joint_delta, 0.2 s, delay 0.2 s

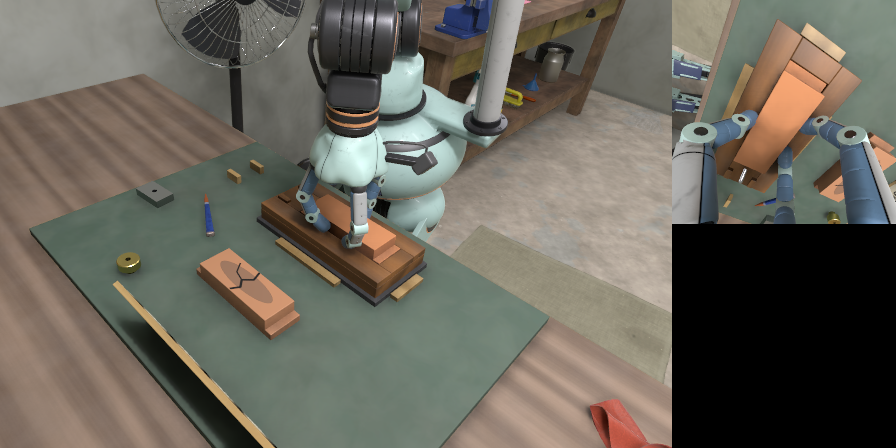R joints -32 19 99 -6 55 37, 394 253 62, -4 0 -100, 100 -4 -4, 46, tips 0 -41 147, 21 15 145, -21 14 145. Torso joints 160. Base. Camera 821 562 468, -63 -48 -61, -65 76 7

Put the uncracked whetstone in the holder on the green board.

R499498499500504500538t500484500i523512501m477512501
